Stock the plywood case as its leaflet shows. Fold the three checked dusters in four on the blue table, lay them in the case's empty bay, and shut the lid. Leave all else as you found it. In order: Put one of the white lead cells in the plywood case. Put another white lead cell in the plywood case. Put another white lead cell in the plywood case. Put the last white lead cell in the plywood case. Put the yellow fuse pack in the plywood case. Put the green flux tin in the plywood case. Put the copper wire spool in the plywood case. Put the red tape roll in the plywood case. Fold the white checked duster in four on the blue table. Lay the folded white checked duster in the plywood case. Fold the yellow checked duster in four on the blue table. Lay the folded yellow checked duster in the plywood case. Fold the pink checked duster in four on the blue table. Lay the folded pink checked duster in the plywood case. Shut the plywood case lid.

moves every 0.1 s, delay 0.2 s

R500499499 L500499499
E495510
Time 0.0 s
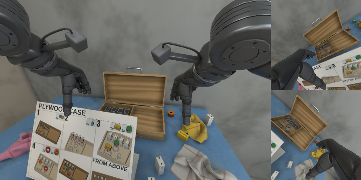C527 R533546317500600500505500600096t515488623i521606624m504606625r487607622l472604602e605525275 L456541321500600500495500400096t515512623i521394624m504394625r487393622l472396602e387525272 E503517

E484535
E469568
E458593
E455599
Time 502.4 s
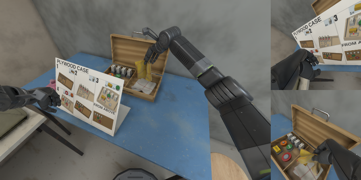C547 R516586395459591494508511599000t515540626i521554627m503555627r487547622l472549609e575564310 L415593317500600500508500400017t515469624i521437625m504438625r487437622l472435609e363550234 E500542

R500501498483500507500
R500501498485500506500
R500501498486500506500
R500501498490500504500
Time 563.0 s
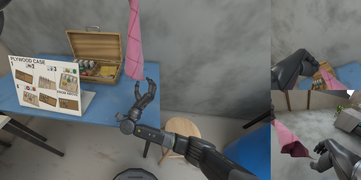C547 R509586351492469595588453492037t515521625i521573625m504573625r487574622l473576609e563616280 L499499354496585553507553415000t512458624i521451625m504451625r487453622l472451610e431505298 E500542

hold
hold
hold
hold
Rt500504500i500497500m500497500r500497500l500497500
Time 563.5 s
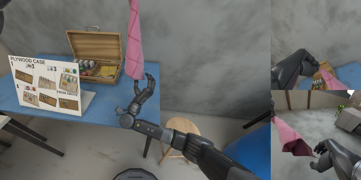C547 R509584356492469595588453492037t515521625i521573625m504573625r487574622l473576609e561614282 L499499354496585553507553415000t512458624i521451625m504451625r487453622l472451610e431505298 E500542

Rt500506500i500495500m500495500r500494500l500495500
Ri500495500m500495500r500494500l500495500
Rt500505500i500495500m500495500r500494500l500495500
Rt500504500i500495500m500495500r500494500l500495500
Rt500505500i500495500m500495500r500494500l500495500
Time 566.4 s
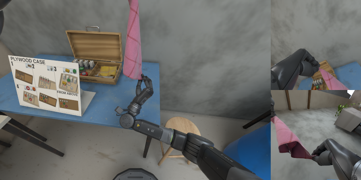C547 R509584356492469595588453492000t515542624i522551626m504550625r487548622l473549609e561614282 L499499354496585553507553415000t512458624i521451625m504451625r487453622l472451610e431505298 E500542

hold
hold
hold
hold
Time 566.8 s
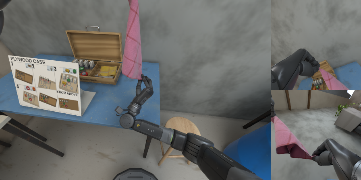C547 R509584356492469595588453493000t514542624i521551626m504549625r487548622l473549609e561614282 L499499354496585553507553415000t512458624i521451625m504451625r487453622l472451610e431505298 E500542

hold
hold
R501498499499500499500 L499500498
R505495499496499494500 L493505498500500497500
R509490498493498489500 L487511498499500495500
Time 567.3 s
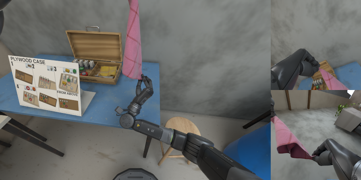C547 R509584356492469595588453493000t514542624i521551626m504549625r487548622l473549609e561614282 L499499354496585553507553415000t512458624i521451625m504451625r487453622l472451610e431505298 E500542

R511488497490497486500 L482514499499501493500e475513502
R511487497490496485500 L482515499499501493500
R511487497490496485500e534489501 L481515499499501493500
R511487497490497485500 L482516498499501493500
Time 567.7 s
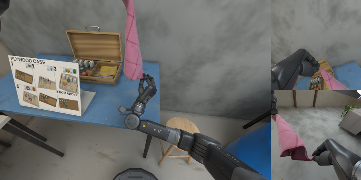C547 R511582355486479597582443499000t514542624i521551626m504549625r487548622l473549609e569613282 L495503354501585552510552415000t512458624i521451625m504451625r487453622l472451610e425508299 E500542

R511486497490497485500 L482515499499501493500
R510487498490496485500 L482515499499501493500
R510486498490496485500 L482515499499501493500
R511487498490497486500 L482516498499500493500
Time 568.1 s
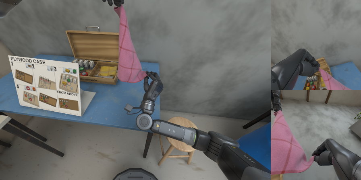C547 R515578355479497598568428512000t514543624i521551626m504550625r487548622l473549609e582609282 L488510354510585551514550414000t512458624i521451625m504451625r487453622l472451610e415515299 E500542

R511487497490497486500 L482515498499500493500
R510486497490496485500e526478503 L482515498499501493500
R510486498490496485500e525476504 L482515499499501493500
R510487498490497485500e523476504 L482515499499501493500
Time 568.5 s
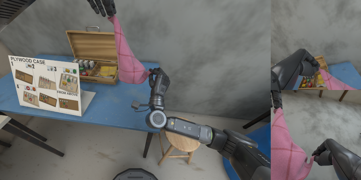C547 R520574354476515596552419526000t514543624i521551626m504550625r487548622l473549609e593603282 L481516354518585550518547414000t512458624i521451625m504451625r487453622l472451610e406523298 E500542

R510486498490497485500e521476504 L482517499499501493500
R508486498490496485500e519474505 L484518498499501493500e478518489
R506485498490496486500e516473506 L488520498499501492500e480518489
R505483497490497486500 L491523498499501491500
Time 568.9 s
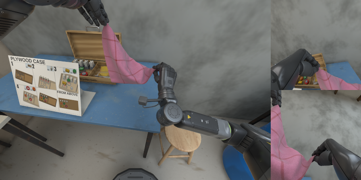C547 R523569354476533591533414540000t514543624i521551626m504550625r487547622l473549609e602594283 L474523354527583548521544413000t512457624i521451625m504451625r487453622l472451610e397531295 E500542

R503482497490497485500 L494527498498501490500
R501482497489497485500 L497530498498501489500
R499480497489496485500 L499533497498501488500
R498479497489496485500 L501535497499502488500
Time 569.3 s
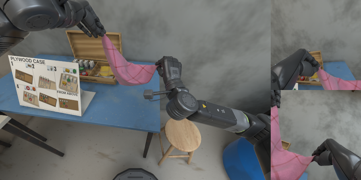C547 R525564353480550584514416553000t514543624i521551626m504550625r487547622l473549609e607583286 L471532353538580547525540412000t512457624i521451625m504451625r487453622l472451610e389539291 E500542

R498479497490497485500 L501534497499502488500
R498479497490497486500e497466514 L502534497499502488500e488524486
R498480497490497486500 L502535497499501488500e488523485
R498480497489496485500 L502535497498501488500
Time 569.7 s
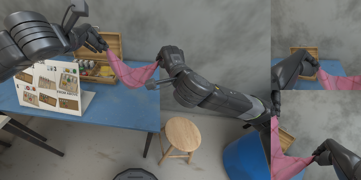C547 R525557352488565575495424565000t513543624i521552626m504550625r487547622l473549609e607571292 L471545353551574544529534410000t512457623i521451625m504451625r487453622l472451610e384550286 E500542

R498480497489496485500 L502535497498501488500
R498480497490497485500 L501535497499501489500
R498480497490497486500 L502535497499502489500
R497480497490497486500 L502535497499502488500
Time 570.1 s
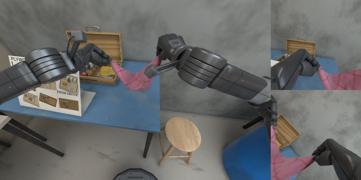C546 R525550351499576565477437574000t513543624i521552626m504551625r487547622l473549609e605558296 L472559352563565542533526409000t511457623i521452625m504451625r487453622l472451610e380560281 E500542

R498480497489496486500 L502535497498501488500
R498481497490496485500 L501535497498501488500e497521485
R498480497490496485500 L502535498499501488500e497521485
R498482497491497486500 L502533497499501489500
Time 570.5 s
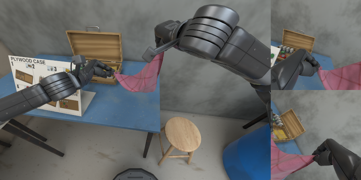C546 R524543350512583554463454580000t513543624i521552626m504551625r487547622l473549609e600547300 L474574351574555539534520408000t511457623i521452625m504451625r487453622l472451610e378570274 E500542

R499487498494498491500 L502522497499501493500
hold
hold
hold
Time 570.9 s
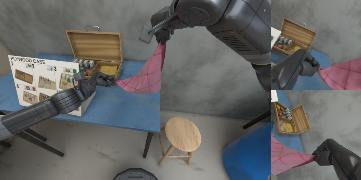C547 R524536348525586544452471583000t513544624i521552626m504551625r487547622l473549609e594537302 L474586350582544537535513407000t511457623i521452625m504451625r487453622l472451610e377577269 E500542

hold
hold
R501499499 L501498500
L502498500
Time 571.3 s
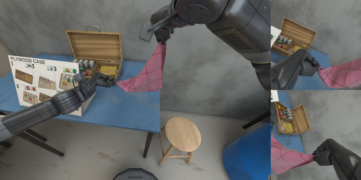C547 R524536348526586544452472583000t513544624i521552626m504551625r487547622l473549609e593537303 L474586350582544537535513407000t511457623i521452625m504451625r487453622l472451610e377577269 E500542

L502499500
R501499499499500500500
hold
R501499498
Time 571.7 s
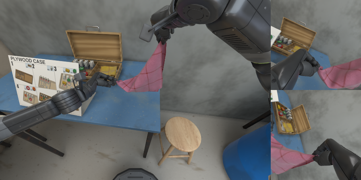C547 R524536348525586544452471583000t513544624i521552626m504551625r487547622l473549609e594537302 L475585350582544537535513407000t511457623i521452625m504451625r487453622l472451610e378578269 E500542

hold
hold
hold
L498500499500500496500t505487495i499508497m501504498r500498500l500498500
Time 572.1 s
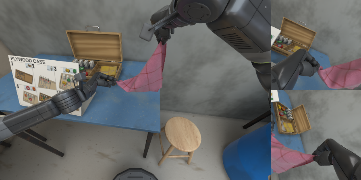C547 R524536348525586543452472583000t513544624i521552626m504551625r487547622l473549609e594537303 L475586350582544537535513407000t511457623i521452625m504451625r487453622l472451610e378578269 E500542

L495501499499501492500t504499498i500495501m500494500r500490501l499492501
L493502499499501490500t504512501i500486501m499483502r500486500l499480501
L493502499499501491500t503518502i500482501m500488500r500486500l499482500
L496501499499501494500t501515502m501490499r501492499l501489499
Li500492500r500492500
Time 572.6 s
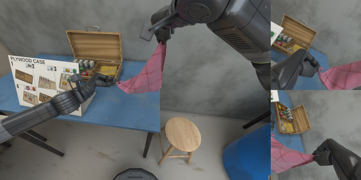C547 R524537348525586543452472583000t513544624i521552626m504551625r487547622l473549609e594537302 L473586350586537536535509407000t514459623i521448626m503443626r487444622l471442611e376579266 E500542

Lm500497500r500495500l501499499
R501499499
hold
hold
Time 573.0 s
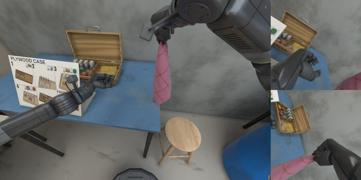C547 R524537348526586543452472583000t513544624i521552626m504551625r487547622l473549609e594537303 L472586350588533535535506406025t515473625i521433626m504433625r487433622l472431609e376580265 E500542

hold
hold
hold
hold
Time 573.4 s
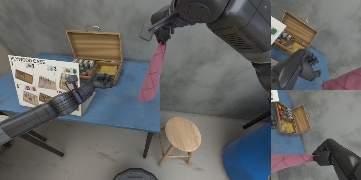C547 R524537348526586543452472583000t513544624i521552626m504551625r487547622l473549609e594537303 L472586350588533535535506406026t515473625i521433626m504433626r487432622l472431609e376580265 E500542

hold
hold
hold
hold
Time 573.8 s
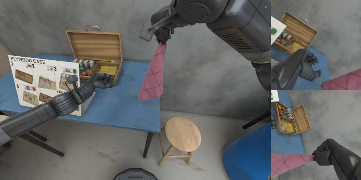C547 R524537348526586543452472583000t513544624i521552626m504551625r487547622l473549609e594537303 L472586350588533535535506406026t515473625i521433626m504433626r487432622l472431609e376580265 E500542

hold
hold
hold
hold
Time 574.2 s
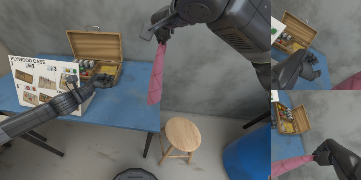C547 R524537348526586543452472583000t513544624i521552626m504551625r487547622l473549609e594537303 L472586350588533535535506406026t515473625i521433626m504433626r487432622l472431609e376580265 E500542

hold
hold
hold
hold
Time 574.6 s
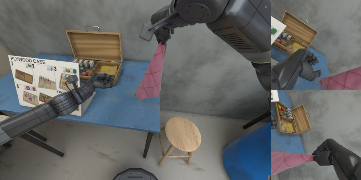C547 R524537348526586543452472583000t513544624i521552626m504551625r487547622l473549609e594537303 L472586350588533535535506406026t515473625i521433626m504433626r487432622l472431609e376580265 E500542

hold
hold
hold
hold
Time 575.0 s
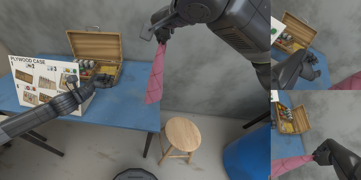C547 R524537348526586543452472583000t513544624i521552626m504551625r487547622l473549609e594537303 L472586350588533535535506406026t515473625i521433626m504433626r487432622l472431609e376580265 E500542

hold
hold
hold
hold
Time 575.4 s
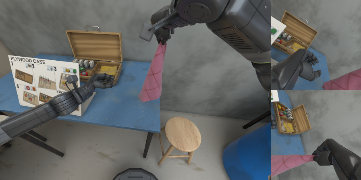C547 R524537348526586543452472583000t513544624i521552626m504551625r487547622l473549609e594537303 L472586350588533535535506406026t515473625i521433626m504433626r487432622l472431609e376580265 E500542

hold
hold
hold
hold
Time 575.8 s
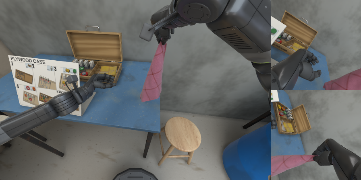C547 R524537348526586543452472583000t513544624i521552626m504551625r487547622l473549609e594537303 L472586350588533535535506406026t515473625i521433626m504433626r487432622l472431609e376580265 E500542

hold
hold
hold
hold
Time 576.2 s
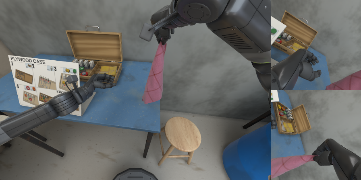C547 R524537348526586543452472583000t513544624i521552626m504551625r487547622l473549609e594537303 L472586350588533535535506406026t515473625i521433626m504433626r487432622l472431609e376580265 E500542

hold
hold
hold
hold
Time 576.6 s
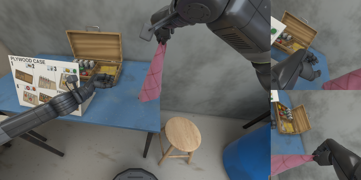C547 R524537348526586543452472583000t513544624i521552626m504551625r487547622l473549609e594537303 L472586350588533535535506406026t515473625i521433626m504433626r487432622l472431609e376580265 E500542

hold
hold
hold
hold
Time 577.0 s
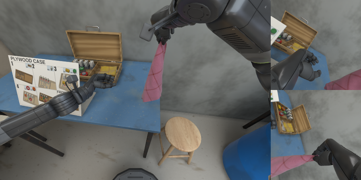C547 R524537348526586543452472583000t513544624i521552626m504551625r487547622l473549609e594537303 L472586350588533535535506406026t515473625i521433626m504433626r487432622l472431609e376580265 E500542

hold
hold
hold
hold
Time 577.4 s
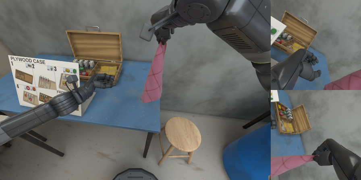C547 R524537348526586543452472583000t513544624i521552626m504551625r487547622l473549609e594537303 L472586350588533535535506406026t515473625i521433626m504433626r487432622l472431609e376580265 E500542

hold
hold
hold
hold
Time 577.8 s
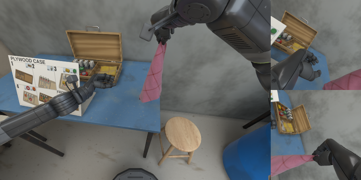C547 R524537348526586543452472583000t513544624i521552626m504551625r487547622l473549609e594537303 L472586350588533535535506406026t515473625i521433626m504433626r487432622l472431609e376580265 E500542

hold
hold
hold
hold
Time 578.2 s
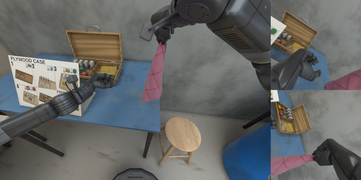C547 R524537348526586543452472583000t513544624i521552626m504551625r487547622l473549609e594537303 L472586350588533535535506406026t515473625i521433626m504433626r487432622l472431609e376580265 E500542

hold
hold
hold
hold
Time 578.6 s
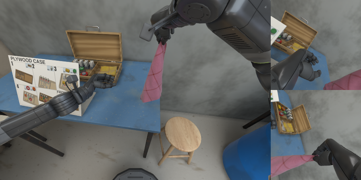C547 R524537348526586543452472583000t513544624i521552626m504551625r487547622l473549609e594537303 L472586350588533535535506406026t515473625i521433626m504433626r487432622l472431609e376580265 E500542

hold
hold
hold
hold
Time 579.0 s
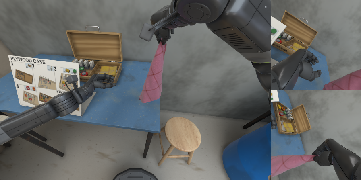C547 R524537348526586543452472583000t513544624i521552626m504551625r487547622l473549609e594537303 L472586350588533535535506406026t515473625i521433626m504433626r487432622l472431609e376580265 E500542

hold
hold
hold
hold
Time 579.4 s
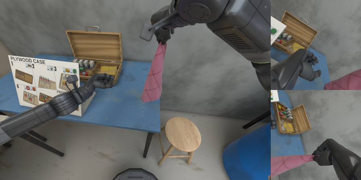C547 R524537348526586543452472583000t513544624i521552626m504551625r487547622l473549609e594537303 L472586350588533535535506406026t515473625i521433626m504433626r487432622l472431609e376580265 E500542

hold
hold
hold
hold
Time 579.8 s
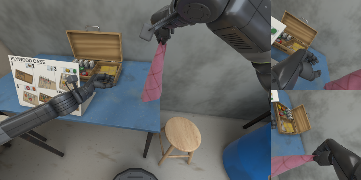C547 R524537348526586543452472583000t513544624i521552626m504551625r487547622l473549609e594537303 L472586350588533535535506406026t515473625i521433626m504433626r487432622l472431609e376580265 E500542

hold
hold
R501499499501493500500
R502499498501487500500
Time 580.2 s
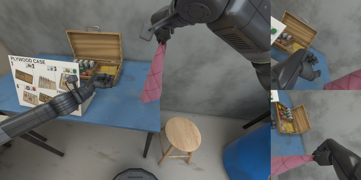C547 R524537348526586543452472583000t513544624i521552626m504551625r487547622l473549609e594537303 L472586350588533535535506406026t515473625i521433626m504433626r487432622l472431609e376580265 E500542

R503499498500483500500
R503498498500482500500
R503499499500482500500
R502499499500482500500e516511491
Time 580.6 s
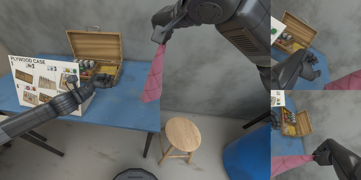C547 R524536348519586547441472576000t513544624i521551626m504551625r487547622l473549609e598540301 L472586350588533535535506406026t515473625i521433626m504433626r487432622l472431609e376580265 E500542

R502499498500482501500
R502499498500482501500
R502499498500482500500
R502499499500482500500
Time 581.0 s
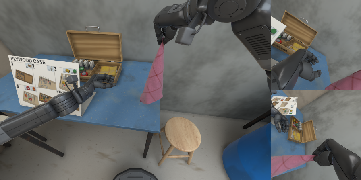C546 R524537349507586550424472559000t512544624i521551626m504551625r487547622l473549609e604544297 L472587350588533535535506406026t515473625i521433626m504433626r487432622l472431609e376580265 E500542

R502499499500482500500
R502499499500482500500
R502499499500482500500
R502499499500482500500
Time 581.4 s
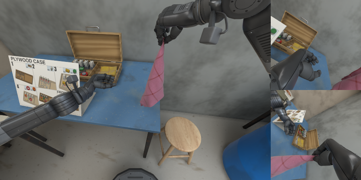C546 R524537348495586551412472538000t512543624i521550625m504551625r487547622l473549609e607548295 L472587350588533535535506406026t515473625i521433626m504433626r487432622l472431609e376580265 E500542

R502499500500482500500
R502498500500482500500
R501499499500482500500
R501499499500482500500
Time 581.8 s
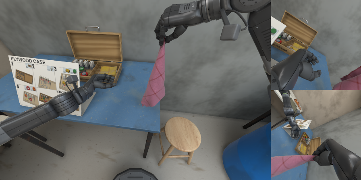C546 R524537348482586548405472515000t512543624i521550625m504551625r487547622l473549609e607552295 L472587350588533535535506406026t515473625i521433626m504433626r487432622l472431609e376580265 E500542

R501499499500482500500
R502499500500482500500
R502499500500482500500
R501499500500482500500e489496508
